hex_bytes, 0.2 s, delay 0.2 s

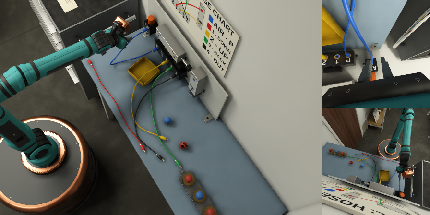R -145 1465 995, 47 66 59, -78 0 62, 26. Camera 1600, 2 92 39, 100 -2 0

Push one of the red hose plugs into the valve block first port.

9168D37566867FF6D2C2C
